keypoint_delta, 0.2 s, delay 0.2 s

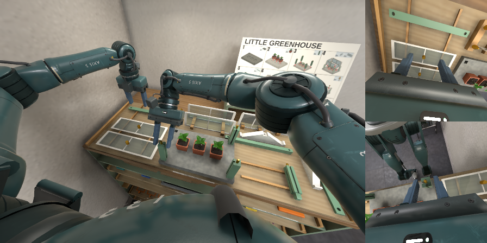R -70 359 265, -18 79 -59, -96 0 28, 37. L -203 343 479, 0 100 0, 96 0 -28, 64. Base. Camera 491, 0 70 72, 100 0 0

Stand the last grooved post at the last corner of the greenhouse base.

R539453493502500501502501501 L500500500 B500500500
